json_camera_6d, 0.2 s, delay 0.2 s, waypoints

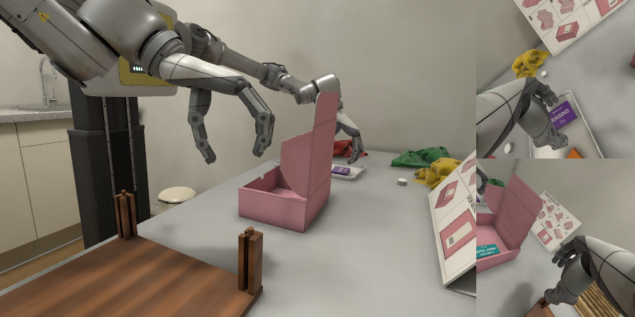R -7 -14 403, 20 96 21, 97 -17 -15, 55, tips 13 15 134, 25 87 135, 7 86 135, -12 88 132. L 335 -11 914, -20 92 34, -84 -34 42, 69, tips 12 -9 134, 25 -93 135, 7 -93 135, -11 -95 131. Base. Camera 1037, 1 -97 -24
{"right": {"position": [-0.007, -0.014, 0.403], "rotation": [0.107, -0.234, 0.966, 0.974, -0.171, -0.149], "gripper": 0.055, "thumb": [0.013, 0.015, 0.134], "index": [0.025, 0.087, 0.135], "middle": [0.007, 0.086, 0.135], "ring": [-0.012, 0.088, 0.132]}, "left": {"position": [0.335, -0.011, 0.914], "rotation": [-0.500, 0.208, -0.841, -0.844, -0.336, 0.419], "gripper": 0.069, "thumb": [0.012, -0.009, 0.134], "index": [0.025, -0.093, 0.135], "middle": [0.007, -0.093, 0.135], "ring": [-0.011, -0.095, 0.131]}, "base": [0.000, 0.000, 0.000]}

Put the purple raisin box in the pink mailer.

{"right": {"position": [-0.006, -0.013, 0.403], "rotation": [0.104, -0.238, 0.966, 0.974, -0.171, -0.147], "gripper": 0.056, "thumb": [0.012, 0.015, 0.134], "index": [0.025, 0.087, 0.135], "middle": [0.007, 0.086, 0.135], "ring": [-0.012, 0.087, 0.132]}, "left": {"position": [0.345, 0.010, 0.920], "rotation": [-0.519, 0.205, -0.830, -0.853, -0.183, 0.488], "gripper": 0.069, "thumb": [0.012, -0.009, 0.134], "index": [0.025, -0.093, 0.135], "middle": [0.007, -0.094, 0.135], "ring": [-0.011, -0.095, 0.131]}, "base": [0.001, 0.000, 0.000]}
